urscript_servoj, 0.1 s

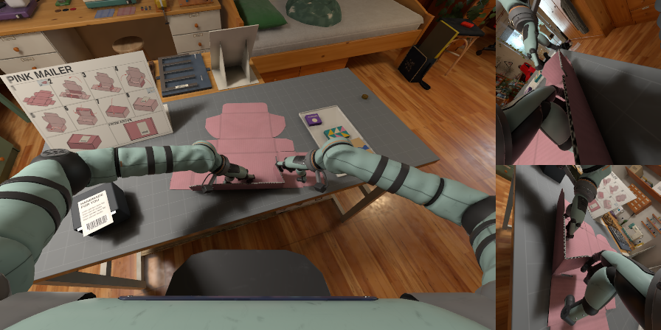R joints 35 51 -55 107 71 -54 14, 414 -138 47, 0 -1 -100, 56 83 -1, 32, tips 13 9 91, 12 70 92, 5 36 63. L joints 55 37 -82 89 84 -38 -9, 408 31 1, 1 0 -100, -20 98 0, 32, tips 12 -9 91, 13 -70 91, 5 -37 62. Torso joints 349. Base. Head 0 55. Camera 80 0 626, 55 0 -84, 0 -100 0
servoj([0.6109, 0.8975, -0.9608, 1.8602, 1.2374, -0.9473, 0.2390]) # right
rq_move(154) # right
set_thumb([0.013, 0.009, 0.091]) # right
set_index([0.012, 0.070, 0.092]) # right
set_middle([0.005, 0.036, 0.063]) # right
servoj([0.9677, 0.6532, -1.4306, 1.5619, 1.4591, -0.6584, -0.1561]) # left
rq_move(155) # left
set_thumb([0.012, -0.009, 0.091]) # left
set_index([0.013, -0.070, 0.091]) # left
set_middle([0.005, -0.037, 0.062]) # left
set_torso([0.349])
set_base([0.000, 0.000, 0.0000])
set_head([0.0017, 0.9586])

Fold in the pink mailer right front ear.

servoj([0.5513, 0.8273, -0.9384, 1.9471, 1.0101, -1.0621, 0.5570]) # right
rq_move(153) # right
set_thumb([0.012, 0.009, 0.090]) # right
servoj([0.9491, 0.6423, -1.4334, 1.5386, 1.4540, -0.6399, -0.1745]) # left
rq_move(153) # left
set_thumb([0.020, -0.009, 0.091]) # left
set_index([0.013, -0.069, 0.093]) # left
set_middle([0.006, -0.037, 0.063]) # left
